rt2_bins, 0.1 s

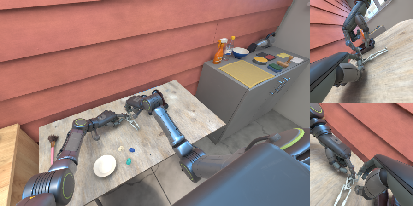R 708 -214 73, 22 6 -97, 94 27 22, 29, tips 18 32 148, 28 79 149, 7 79 149, -11 48 78, -25 46 71. L 736 -118 -7, 14 -41 -90, -31 85 -44, 0, tips 39 -93 113, 36 -131 144, 6 -48 76, -12 -44 70, -26 -45 65. Camera 123 -40 738, 62 -35 -70, -49 -87 0

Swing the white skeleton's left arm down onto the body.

0 125 128 127 128 129 125 224 128 128 128 128 128 128 128 128 128 128 128 128 128 128 128 128 128 128 128 128 128 255 128 128 128 128 128 128 128 128 128 128 128 128 128 128 128
